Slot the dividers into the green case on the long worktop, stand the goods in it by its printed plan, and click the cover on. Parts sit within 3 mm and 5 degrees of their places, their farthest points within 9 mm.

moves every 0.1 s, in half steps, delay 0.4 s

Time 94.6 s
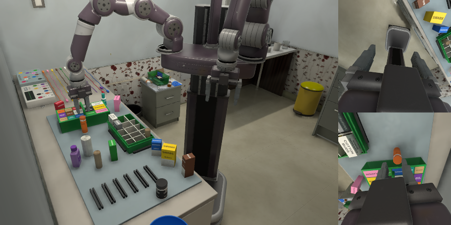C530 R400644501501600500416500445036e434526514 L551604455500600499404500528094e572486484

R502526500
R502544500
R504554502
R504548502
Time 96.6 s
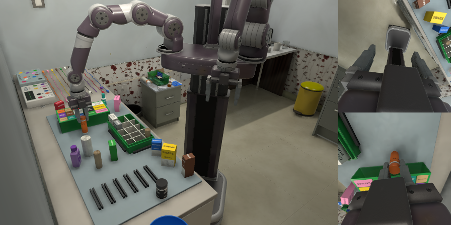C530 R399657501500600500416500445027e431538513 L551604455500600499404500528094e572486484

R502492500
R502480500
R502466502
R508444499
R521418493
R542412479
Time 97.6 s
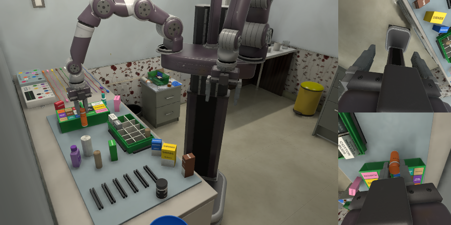C530 R401643500500600500416500445026e434528513 L551604455500600499404500528094e572486484

R616508440
R616508440
R616506440
R616506442
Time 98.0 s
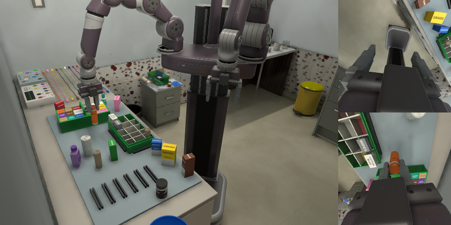C530 R419637489499600500416500445026e444516507 L551604455500600499404500528094e571486484

R612508444
R596506450
R571504465
R541502481
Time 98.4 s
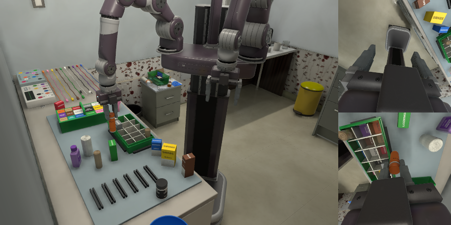C530 R442639476499600501416500445026e457515494 L551604455500600499404500528094e571486484

R519502493
hold
hold
hold
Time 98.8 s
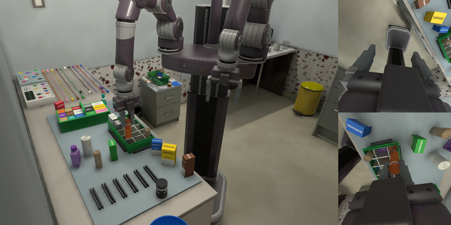C530 R459640467499600500416500445026e469515485 L552604455500600499404500528094e571486484

R502508502
R500518502498500500500
R500526502
R500530502
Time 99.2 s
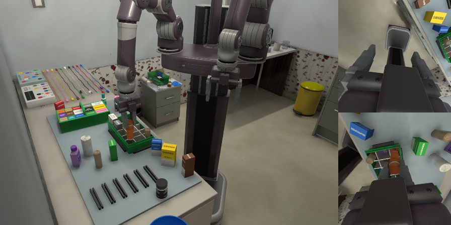C530 R460640467500600500416500445026e471516484 L551604455500600499404500528094e571486484

R502542502
R502552502
R502548500
R502534500
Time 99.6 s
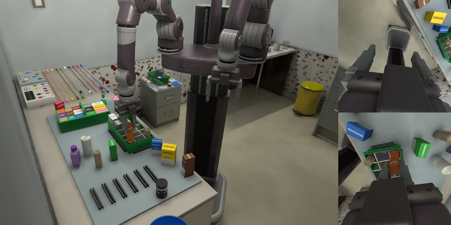C530 R460645467500600500416500445026e470519483 L551604455500600499404500528094e571486484

R502516502
hold
hold
hold
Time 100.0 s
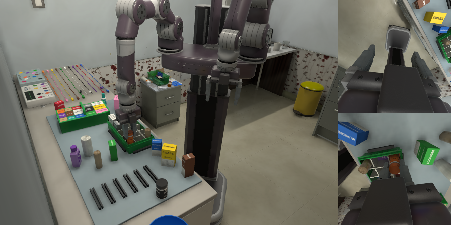C530 R460655467500600500416500445026e468528480 L551604455500600499404500528094e571486484

R502500502500500500509
hold
hold
R500492500
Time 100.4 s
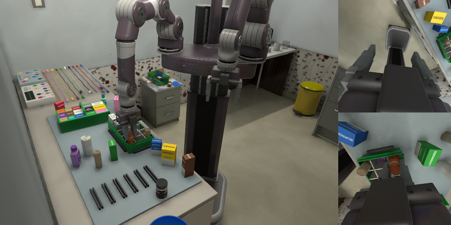C530 R460656467500600499416500445026e468530480 L551604455500600499404500528094e571486484

R502486500
R502474502
R500460502
R494442496
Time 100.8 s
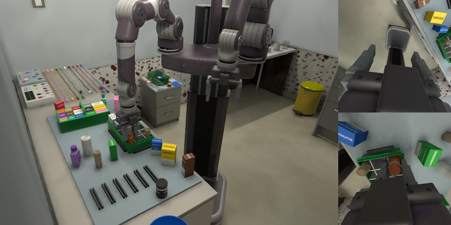C530 R460656467500600499416500445035e468530479 L551604455500600499404500528094e571486484

R485432485
R464448465
R444472446
R425496429502500500500
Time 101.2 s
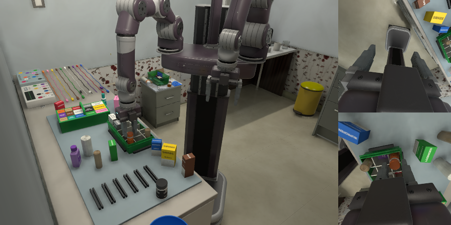C530 R460650467500600499416500445035e468525481 L551604455500600499404500528094e571486484

R415506418
R415510418
R421510424
R444516446
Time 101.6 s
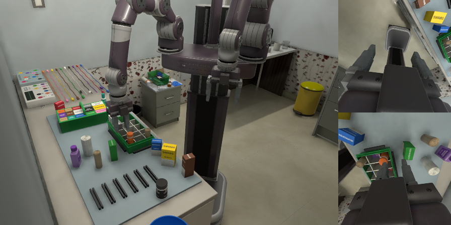C530 R451641458500600499416500445035e467519483 L552604455500600499404500528094e571486484

R466520470
R487514487
hold
hold
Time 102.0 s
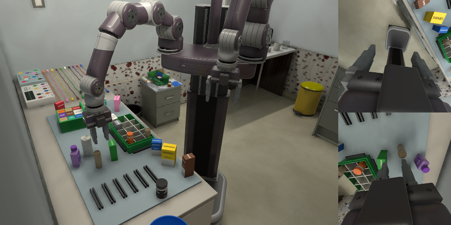C530 R433644442501600501417501445035e461531480 L551604455500600499404500528094e572486484

hold
R502512502
R502530502
R502550502
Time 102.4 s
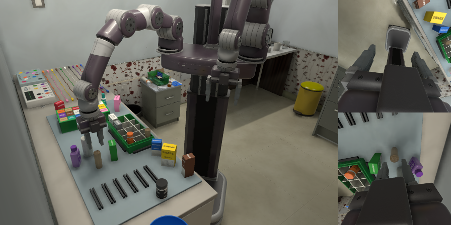C530 R430646439500600500416500445035e459538478 L551604455500600499404500528094e572486484

R502558500
R502550500
R502534502
R502516502
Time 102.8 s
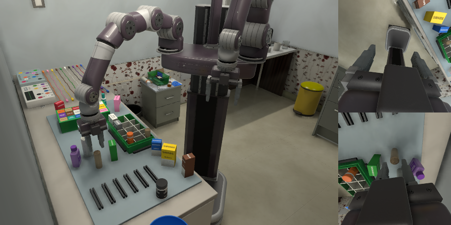C530 R430651439500600500416500445035e458541478 L551604455500600499404500528094e572486484

hold
hold
hold
R502498502500500500486
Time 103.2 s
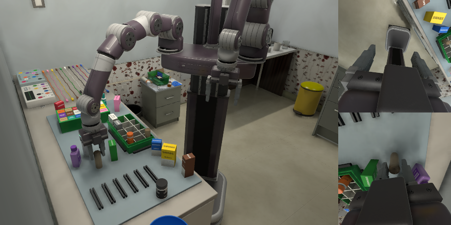C530 R430661439500600500416500445035e458550477 L551604455500600499404500528094e572486484

hold
hold
hold
hold
hold
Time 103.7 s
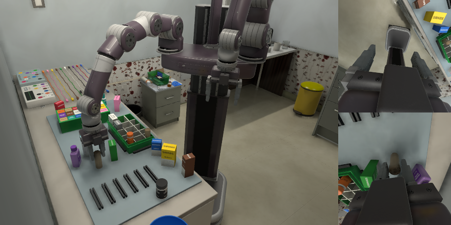C530 R431661439500600500416500445022e458551477 L551604455500600499404500528094e571486484

R502494500
R502492500
R502482500
R504468502
R504444504
R504414504
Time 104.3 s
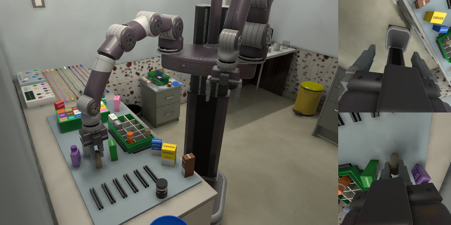C530 R431660439500600500416500445022e458551477 L551604455500600499404500528094e571486484

R509402513
R518410527
R531432544
R540450559
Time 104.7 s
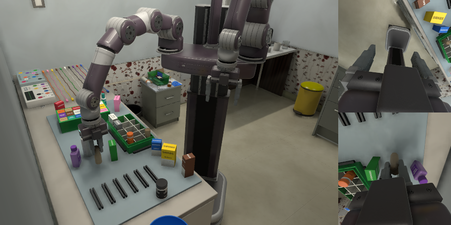C530 R431652439500600500416500445022e458545478 L551604455500600499404500528094e571486484

R551468576
R562486592
R567496599
R569500601
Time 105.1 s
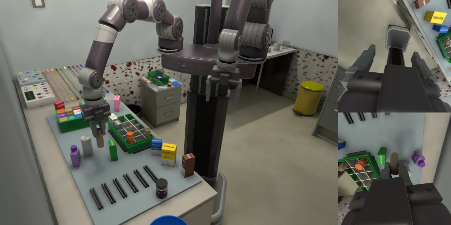C530 R435636446500600499416499445022e461526482 L551604455500600499404500528094e571486484

R558500586
R542500561
R524500534
R511500515
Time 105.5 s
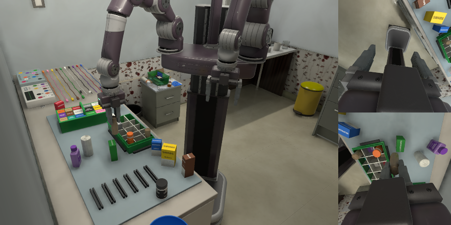C530 R447633463500600499416499445022e465513488 L551604455500600499404500528094e571486484

hold
hold
hold
R502512502
